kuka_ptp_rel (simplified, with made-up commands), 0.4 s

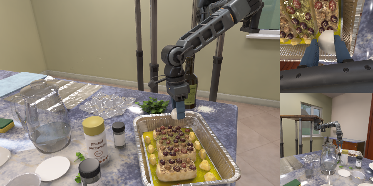R joints 9 105 121 83 78 67 7, 799 -392 107, 12 8 -99, -99 6 -12, 37. Torso joints 435. Camera 1432 -697 528, -88 21 -43, 25 97 -4

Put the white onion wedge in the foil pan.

PTP_REL {A1 -3.11, A2 -0.41, A3 0.78, A4 2.49, A5 1.73, A6 -1.13, A7 5.42}
GRIP(35.0)
